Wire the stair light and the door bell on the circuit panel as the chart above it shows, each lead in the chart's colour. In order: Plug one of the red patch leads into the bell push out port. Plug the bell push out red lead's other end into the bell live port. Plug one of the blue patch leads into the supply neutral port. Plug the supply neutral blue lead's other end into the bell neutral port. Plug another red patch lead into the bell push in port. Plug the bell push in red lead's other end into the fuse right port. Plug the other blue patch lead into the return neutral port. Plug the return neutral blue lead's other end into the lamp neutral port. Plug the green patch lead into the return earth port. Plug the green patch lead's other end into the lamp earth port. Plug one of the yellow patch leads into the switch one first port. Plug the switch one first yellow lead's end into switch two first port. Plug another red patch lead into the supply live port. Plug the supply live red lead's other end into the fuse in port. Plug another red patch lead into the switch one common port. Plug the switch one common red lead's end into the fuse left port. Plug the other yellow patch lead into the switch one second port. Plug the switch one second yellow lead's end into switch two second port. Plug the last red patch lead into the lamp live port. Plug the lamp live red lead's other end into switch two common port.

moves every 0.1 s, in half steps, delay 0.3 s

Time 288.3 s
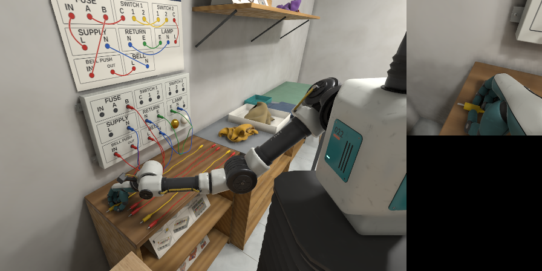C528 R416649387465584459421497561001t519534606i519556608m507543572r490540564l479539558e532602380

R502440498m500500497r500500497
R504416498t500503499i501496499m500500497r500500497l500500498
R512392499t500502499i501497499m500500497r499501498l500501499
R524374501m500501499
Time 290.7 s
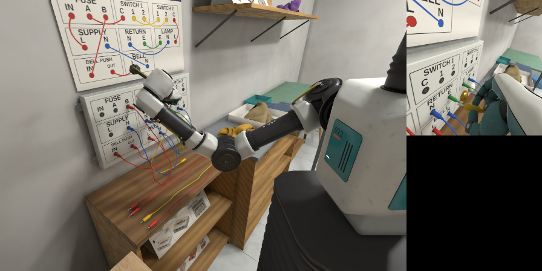C528 R460566447466584543546475585002t518534607i519556608m507545563r490543556l478542551e521589392

R473508525t500505498i501494497m500500499r500500499l501500500
R487502507l500501499
Rt500506497i501493497m500501498
Rt500504498i500495498l500500499
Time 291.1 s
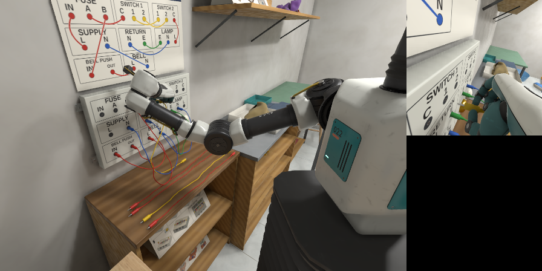C528 R453569462475584548559474576002t518534606i519556608m507544565r490542558l479541553e516578400

R502496498t500503499i500497499m500500501
Rm500499502r500500501l500499501
Ri501496498m500499503r500500502
Rl501499502
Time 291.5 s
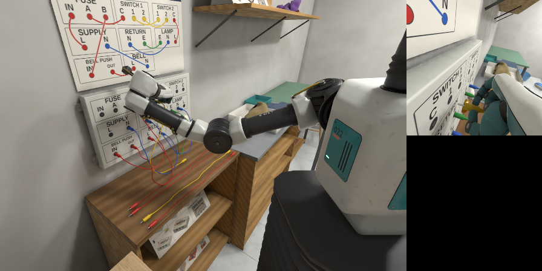C528 R452570462474584548559474577002t518534606i518556608m507545563r490542557l478542552e516577401

hold
hold
hold
hold
